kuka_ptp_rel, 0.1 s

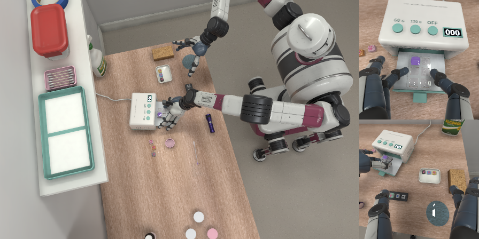R joints 140 63 65 134 55 62 -18, 627 -229 151, 66 11 -74, 17 -99 0, 126, tips 0 -75 145, 23 101 130, 0 74 146, -23 102 129. L joints 142 -7 33 83 79 25 0, 768 -32 44, 59 -16 -79, -27 -96 0, 45, tips 0 32 145, 23 -78 145, 0 -30 146, -23 -78 145. Torso joints 78. Camera 793 472 1360, -6 -32 -94, -97 23 -2

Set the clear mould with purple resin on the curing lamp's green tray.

L: PTP_REL {A1 -0.55, A2 -0.06, A3 -0.07, A4 -0.32, A5 -0.37, A6 -0.06, A7 0.45}
L: GRIP(30.1)
